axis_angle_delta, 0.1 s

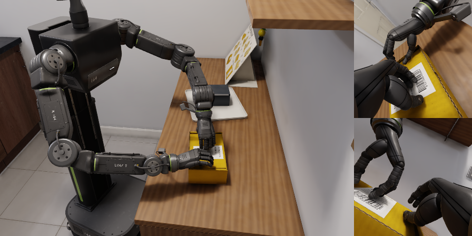R 627 -96 90, 57 54 -62, 59 26 77, 16, tips 14 26 104, 18 55 105, 3 56 105, -10 56 102, -23 57 92. L 575 -17 87, -6 11 -99, -53 84 13, 26, tips 13 -23 104, 18 -62 106, 4 -59 106, -10 -56 102, -23 -58 91. Base. Camera 880 -822 801, -38 74 -56, 90 44 -2

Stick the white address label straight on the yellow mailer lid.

right position: 0.1 0.1 -0.5; rotation: -0.83 0.42 -0.36 0.3; gripper: 3.1; thumb: -0.5 -1.5 0.1; index: 0.0 0.0 0.0; middle: 0.0 0.0 0.0; ring: 0.0 0.0 0.0; little: 0.1 0.0 0.0
left position: -2.4 -0.9 -0.6; rotation: 0.46 0.86 -0.22 0.9; gripper: 2.3; thumb: 0.0 -0.1 0.1; index: 0.0 0.5 -0.1; middle: 0.0 0.2 0.0; little: 0.0 0.0 0.0
base: 0.0 0.0 0.0
